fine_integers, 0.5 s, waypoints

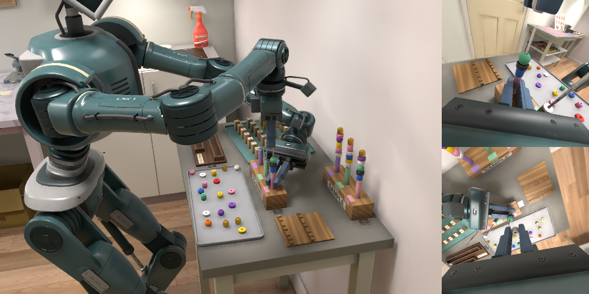R 478 -102 988, 0 0 -100, -3 -100 0, 16. L 485 -88 865, -44 -83 -34, -88 47 0, 11. Base. Camera 423 -1051 1478, -6 88 -47, 100 4 -6
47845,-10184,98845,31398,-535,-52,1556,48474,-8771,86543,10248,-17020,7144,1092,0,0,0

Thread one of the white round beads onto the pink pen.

48682,-8883,99707,31389,-783,-48,965,48495,-8752,86543,10255,-17019,7147,42,-9,-13,0
